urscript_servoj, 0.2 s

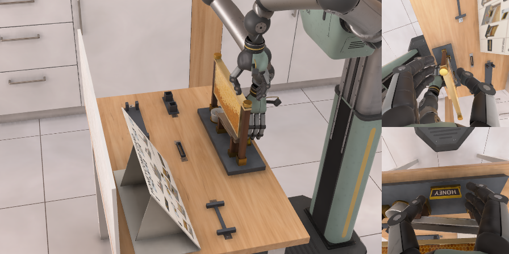R joints 84 1 -128 116 -61 -29 113, 317 -21 77, 14 0 -99, 1 100 0, 82, tips 0 -50 145, 23 48 146, 0 49 147, -23 49 146. L joints 131 33 -122 131 -62 20 -17, 405 151 355, 0 0 -100, 94 -35 0, 44, tips 0 31 145, 23 -30 147, 0 -30 147, -23 -30 146. Torso joints 853. Base. Camera 986 1497 1266, -23 -78 -59, -97 26 3
servoj([1.4691, 0.0242, -2.2303, 2.0320, -1.0579, -0.5014, 1.9636]) # right
rq_move(90) # right
set_thumb([0.000, -0.050, 0.145]) # right
set_index([0.023, 0.048, 0.146]) # right
set_middle([0.000, 0.049, 0.147]) # right
set_ring([-0.023, 0.049, 0.146]) # right
servoj([2.2777, 0.5829, -2.1310, 2.2878, -1.0898, 0.3441, -0.3016]) # left
rq_move(166) # left
set_thumb([0.000, 0.031, 0.145]) # left
set_index([0.023, -0.030, 0.147]) # left
set_middle([0.000, -0.030, 0.147]) # left
set_ring([-0.023, -0.030, 0.146]) # left
set_torso([0.853])
set_base([0.000, 0.000, 0.0000])

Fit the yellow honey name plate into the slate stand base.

servoj([1.5040, 0.0100, -2.1904, 2.1219, -1.1286, -0.4914, 2.0717]) # right
rq_move(59) # right
set_thumb([0.000, -0.059, 0.145]) # right
set_index([0.023, 0.058, 0.146]) # right
set_middle([0.000, 0.057, 0.147]) # right
set_ring([-0.023, 0.057, 0.146]) # right
servoj([2.2791, 0.5820, -2.1288, 2.2836, -1.0928, 0.3532, -0.3039]) # left
rq_move(123) # left
set_thumb([0.000, 0.044, 0.145]) # left
set_index([0.023, -0.042, 0.147]) # left
set_middle([0.000, -0.042, 0.147]) # left
set_ring([-0.023, -0.042, 0.146]) # left
set_base([0.000, 0.000, 0.0003])
